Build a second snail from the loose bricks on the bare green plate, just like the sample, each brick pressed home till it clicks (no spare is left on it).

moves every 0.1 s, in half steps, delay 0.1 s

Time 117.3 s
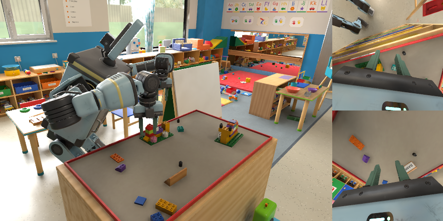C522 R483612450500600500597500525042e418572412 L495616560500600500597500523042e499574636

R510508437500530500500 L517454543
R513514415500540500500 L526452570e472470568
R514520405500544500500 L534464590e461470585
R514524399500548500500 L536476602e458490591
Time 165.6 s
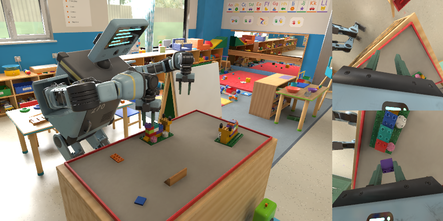C522 R482622493499600500596501473030e428566434 L530612582500600500599500483042e508581652

R546498587500566498500
R541506580502558500500
R530514556502542500500
R516520529500524498500
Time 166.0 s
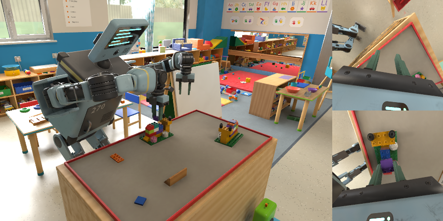C522 R491622511499600500574501433030e441563450 L530612582500600500599500483042e508581652

R507514510500510498500
hold
R500500500
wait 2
R500502500
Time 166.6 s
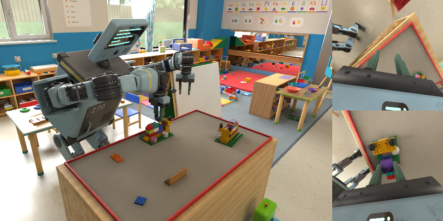C522 R493625513500600500569500427030e444564454 L530612582500600500599500483042e507581652

R500508500
R500516500500502500500
R498522500
R498520498
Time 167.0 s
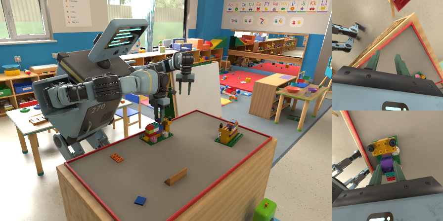C522 R493627513500600500568500427030e444565454 L530612582500600500599500483042e507581652

R498516498
R498510498
R500506498
R500506498
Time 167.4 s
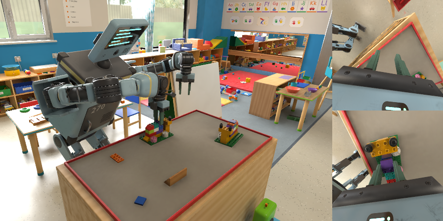C522 R492630513500600500568500427030e444567453 L530612582500600500599500483042e507581652

R500508500
R500512500
R500518500
R500524500
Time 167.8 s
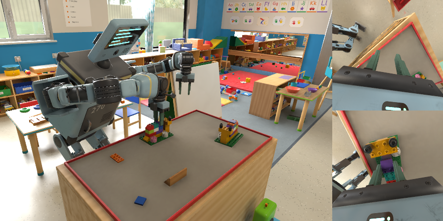C522 R492631513500600500568500427030e444568453 L530612582500600500599500483042e507581652

R500526500
R500528500
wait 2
R500514500
R500504500500500500512
R500502500e498490502
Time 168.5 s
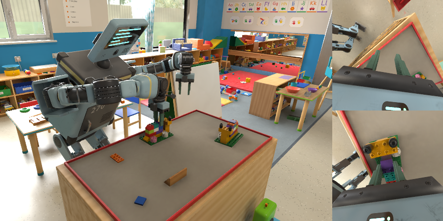C522 R492632513500600500568500427030e445568453 L530612582500600500599500483042e507581652

Re498494500
hold
R498494498500502500512
R491468491500508500500
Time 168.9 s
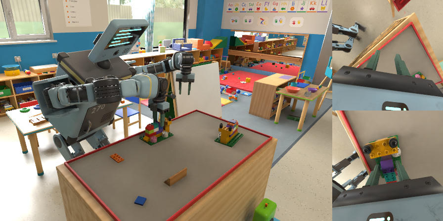C522 R492632513500600500568500427042e444567453 L530612582500600500599500483042e508582652

R481446477500518500500
R459452454500538500500
R442476434502556500500
R435492422502564500500e429478430
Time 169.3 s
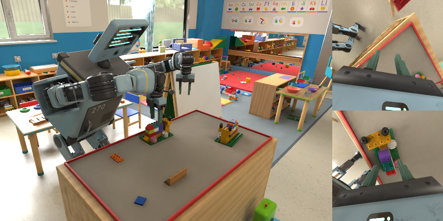C522 R488624507500600500556500417054e439562448 L530612582500600500599500483042e508582652

R433502422500564502500
R433508424500564502500
R435514424500564500500
R435518422500564500500
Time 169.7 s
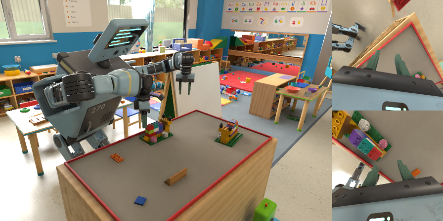C522 R471624489501600501505501400054e418559429 L530612582500600500599500483042e507581652

R433520422500562502500e415504453
R435524424500562502500e411506457
R437530428498562502500
R439538430498558502500
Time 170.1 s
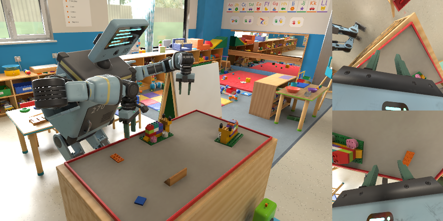C522 R459628474501600501464501407054e403561421 L530612582500600500599500483042e507581652

R446542437500552500500
R461542456500538500500
R478536475500520500500
R493522488498508502500
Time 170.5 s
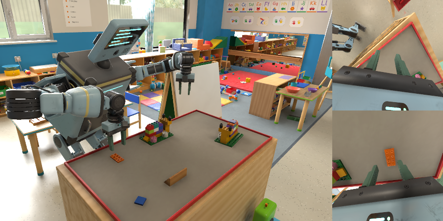C522 R447636461500600501432501427054e387567415 L530612582500600500599500483042e507581652

hold
R500500500500500500500
R500500500
hold
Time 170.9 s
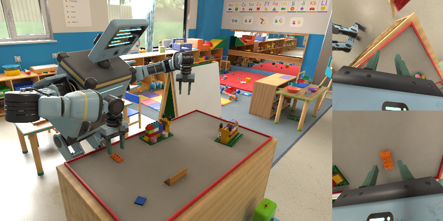C522 R446639460500600500429500429054e386569414 L530612582500600500599500483042e507581652

R500504502
R500516504
R498532504e508504499
R498540502500502500500
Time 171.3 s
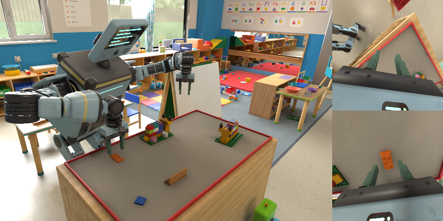C522 R446641460500600500429500429054e387570414 L530612582500600500599500483042e507581652

R500542502
R500536500
R500524500
R500512500
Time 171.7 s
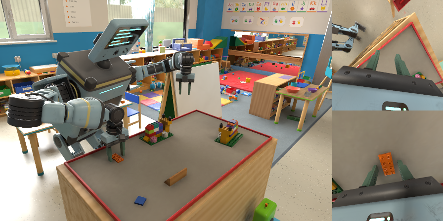C522 R446649460500600500429500430054e389572414 L530612582500600500599500483042e507581652

hold
hold
R500506500
R500498500500500500460
R500498500500500500460
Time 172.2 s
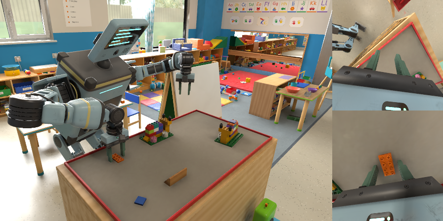C522 R446649460500600500429500430054e389572414 L530612582500600500599500483042e507581652

R500498500500500498460
R500498500500500498461
hold
hold
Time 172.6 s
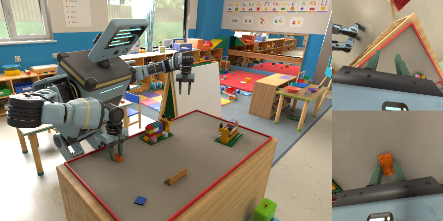C522 R446649460500600500429500430031e389572414 L530612582500600500599500483042e507581652

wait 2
R509472509500490500500
R519444523500478502500
R535438542500462502500
R548444557500448500500e568462528
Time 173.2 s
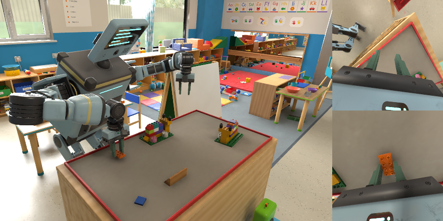C522 R448643462500600500434500424030e391569415 L530612582500600500599500483042e507581652

R554450565500440500500e578464535
R556456567500438500500e579470539
R558462568500436500500e577476541
R558464568500436500500
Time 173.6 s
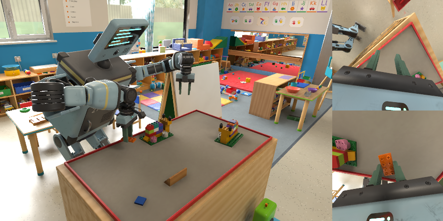C522 R459632476499600500472500404030e407562422 L530612582500600500599500483042e507581652

R558470566500436500500
R558474568502434500500
R558478568502434500500
R556482567500436498500
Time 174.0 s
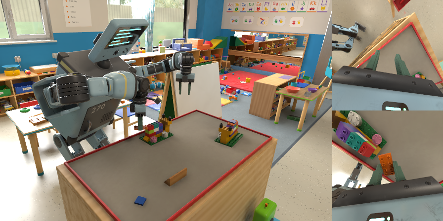C522 R472625491499600500521500402030e423560432 L530612582500600500599500483042e507581652

R554492563500440498500e558502556
R548502557500446500500
R535510540500462500500
R519516521500480498500
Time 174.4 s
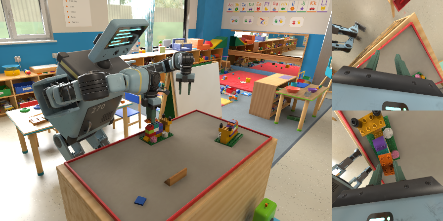C522 R485623506499600500564500423030e438562446 L530612582500600500599500483042e508581652

R506512508502492498500
hold
hold
hold
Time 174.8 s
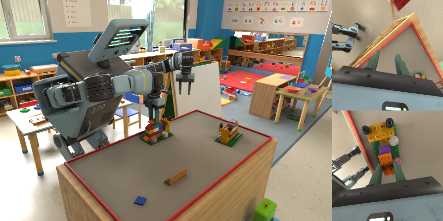C522 R486625507500600500569500427030e439563447 L530612582500600500599500483042e508581652

hold
R500506500
R502512500
R502510500
R500506500
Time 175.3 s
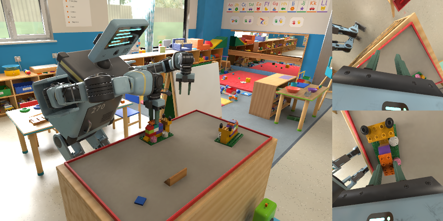C522 R487626507500600500569500427030e439564447 L530612582500600500599500483042e507581652

R498506500
R500508498
R500512498
R500518498
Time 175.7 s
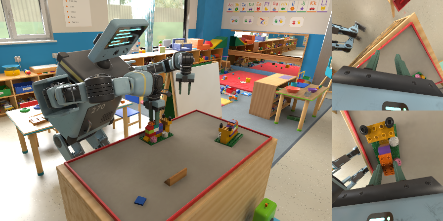C522 R486627507500600500568500427030e439564447 L530612582500600500599500483042e507581652

R500524498
R500528498
R500530498
hold
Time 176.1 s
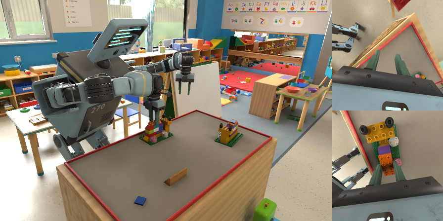C522 R486627507501600500568500427030e439564447 L530612582500600500599500483042e507581652

hold
R500512498
R500498498
R500494498500500500500
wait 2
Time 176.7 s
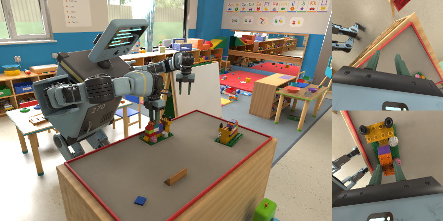C522 R487627507501600500568500427030e439564446 L531612582500600500599500483042e508582652

R500502500
R500506500
R500510500
R500512500
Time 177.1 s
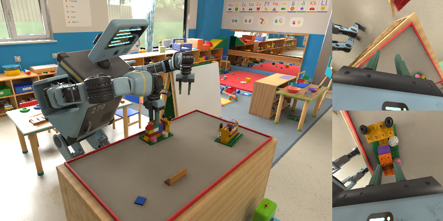C522 R486627507501600501568500427030e439564446 L530612582500600500599500483042e507581652

R500514500
R500520500
R500526500
R500526500
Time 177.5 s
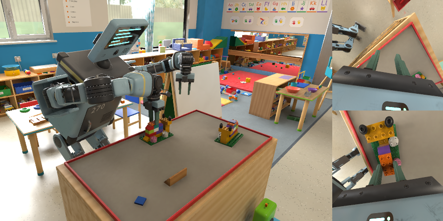C522 R486628507502600501568499427030e439565446 L530612582500600500599500483042e507581652

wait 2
R500512500
R500504500500500500511
R500502500
hold
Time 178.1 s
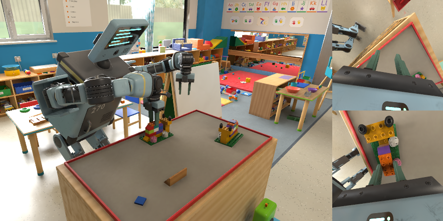C522 R486628507502600500568499427037e439565446 L530612582500600500599500483042e508582652

hold
R500496498500500500512
R499478480500498500500
R497462456500494500500
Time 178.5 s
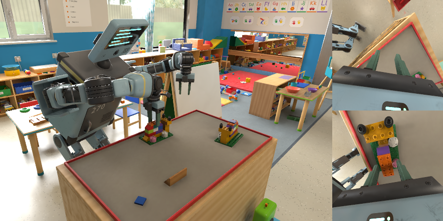C522 R486628507502600501568499427054e439565446 L530612582500600500599500483042e507581652

R493470426500490500500e457488457
R492488404500488500500e448502445
R493500394500486500500e444508443
R493504394500486500500e445514447
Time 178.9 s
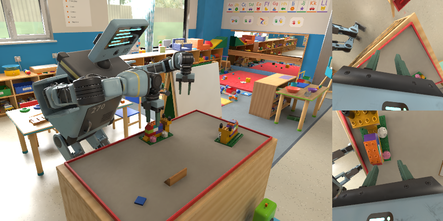C522 R485623493502600501573499432053e430564437 L530612582500600500599500483042e507581652

R493504396498486500500
R491506394498488502500
R491508394498488502500
R493510394500486500500
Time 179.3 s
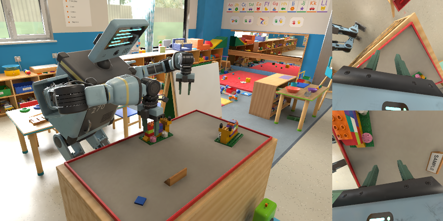C522 R484623470501600501580499440053e419567427 L530612582500600500599500483042e508582652

R493510394500486500500
R493510396498486500500e463512478
R491514396498486500500e467510482
R493514396498486500500e469514484
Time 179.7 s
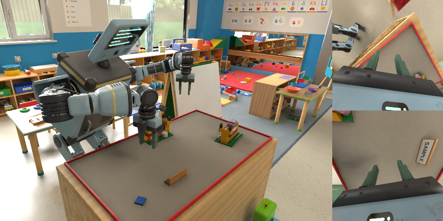C522 R482626447501600501586500448053e409571420 L530612582500600500599500483042e507581652

R491516396500486500500e477514487
R493516396500488500500
R493518396498488500500
R494522398498486500500
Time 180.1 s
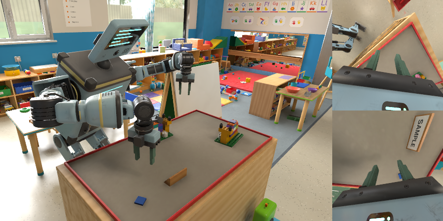C522 R481629424501600501590500457053e403574417 L530612582500600500599500483042e508582652

R492530402500486500500
R494532410500488500500
R496534434498492500500
R497532460498494500500
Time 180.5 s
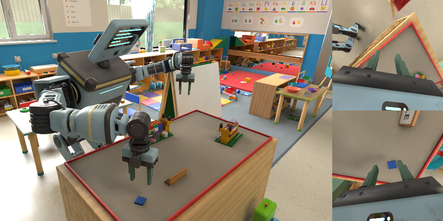C522 R479635402500600501594500466053e403579416 L530612582500600500599500483042e508582652

R499520482
hold
hold
hold
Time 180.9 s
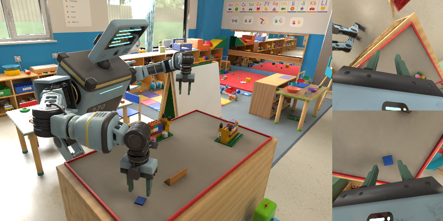C522 R479640397500600500595500469053e404581416 L530612582500600500599500483042e508582652

hold
R500524496500502500500
R500546494
R500550494500502500500
R502540498
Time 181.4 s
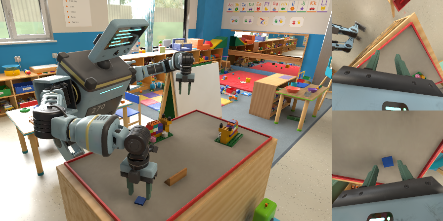C522 R479644396500600500595500468053e404584416 L530612582500600500599500483042e508582652

R500522500
hold
R500504500
hold
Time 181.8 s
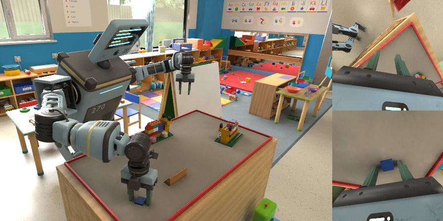C522 R479649396500600500595500467053e405586416 L530612582500600500599500483042e508582652

hold
R500500500
R500498500500500500460
R500496500500500500460
R500498500500500500460
R500498500500500500465
R500500500
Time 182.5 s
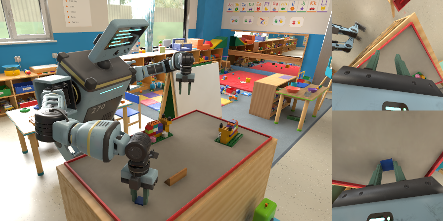C522 R479649396500600500595500467031e405586416 L530612582500600500599500483042e508582652

hold
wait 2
R501472518500502500500e494476500
R503444540500506500500e490468499
R504438568500510500500e488468499
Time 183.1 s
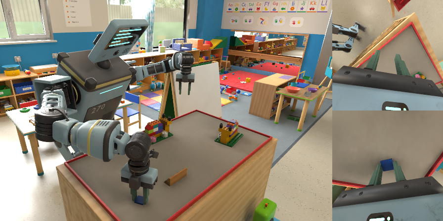C522 R479647397500600500594500467030e405584416 L530612582500600500599500483042e508581652

R506452590500510500500e492472499
R508458602500512500500
R507468604502514502500
R509470604502512500500
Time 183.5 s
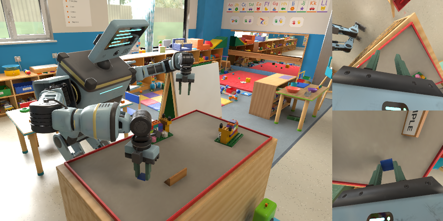C522 R480636415500600499591500460030e403578416 L530612582500600500599500483042e508582652

R507474606500512500500
R507476606500514500500
R509478608502514500500
R509482606502514500500e535474522
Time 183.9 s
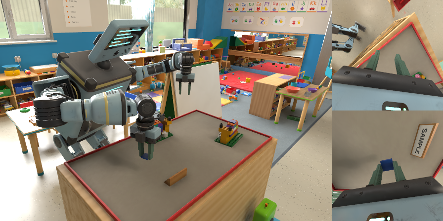C522 R481629438500600499587500451030e407574419 L530612582500600500599500483042e508582651

R509482606500512500500e544474527
R509482608500512500500e546482529
R507486608502514500500e550482535
R507486608502514500500
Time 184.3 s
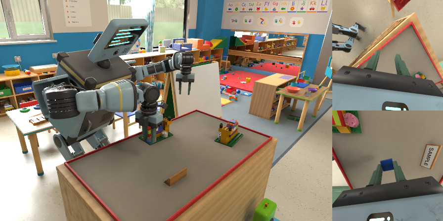C522 R483625462500600499582499443030e416569424 L530612582500600500599500483042e508581652

R509486608500514500500
R509490608500514500500
R509492606502514500500
R509494604502512500500
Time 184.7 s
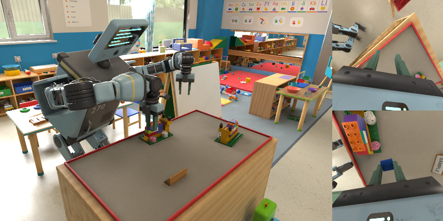C522 R485623485500600499575500434030e428565434 L530612582500600500599500483042e508581652

R506498594500512500500e546482557
R504504570500508500500
R503508544502504500500
R501508520502502500500
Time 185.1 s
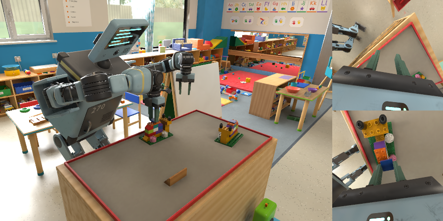C522 R486622505500600499569500428030e437562446 L530612582500600500599500483042e508581652

hold
hold
hold
hold
R498506500500502500500
